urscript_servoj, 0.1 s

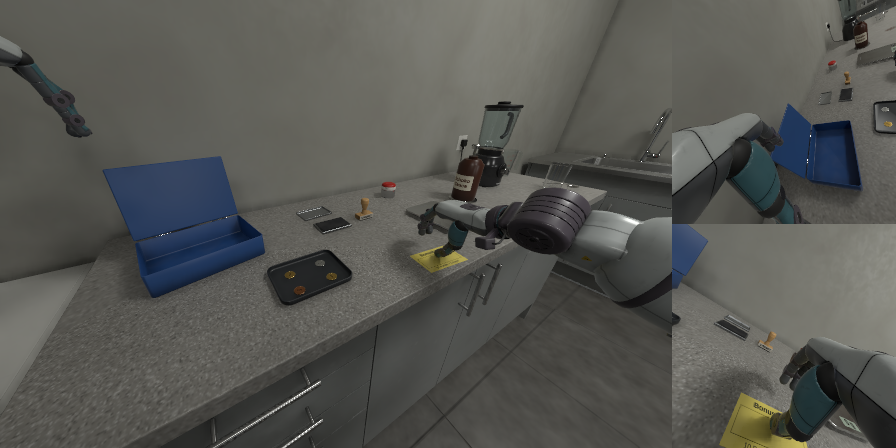R joints 113 53 -71 113 -127 44 -144, 827 -99 946, 37 24 -90, 75 49 44, 50, tips 21 23 153, 30 93 155, 6 93 154. L joints 41 90 47 106 94 -104 16, 507 584 1229, 0 0 -100, -100 0 0, 119, tips 21 14 152, 30 -130 154, 6 -130 154. Torso joints 275. Head 14 27. Camera 268 23 1254, 86 22 -45, 25 -97 0
servoj([1.9678, 0.9321, -1.2454, 1.9674, -2.2155, 0.7650, -2.5117]) # right
rq_move(149) # right
set_thumb([0.021, 0.023, 0.153]) # right
set_index([0.030, 0.093, 0.155]) # right
set_middle([0.006, 0.093, 0.154]) # right
servoj([0.7106, 1.5673, 0.8286, 1.8479, 1.6406, -1.8193, 0.2847]) # left
rq_move(0) # left
set_thumb([0.021, 0.014, 0.152]) # left
set_index([0.030, -0.130, 0.154]) # left
set_middle([0.006, -0.130, 0.154]) # left
set_torso([0.275])
set_head([0.2509, 0.4687])

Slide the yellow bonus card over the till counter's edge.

servoj([1.9539, 0.9995, -1.2372, 2.0231, -2.1956, 0.7520, -2.5194]) # right
rq_move(140) # right
set_thumb([0.020, 0.018, 0.154]) # right
set_index([0.030, 0.093, 0.154]) # right
servoj([0.7097, 1.5691, 0.8275, 1.8475, 1.6407, -1.8180, 0.2845]) # left
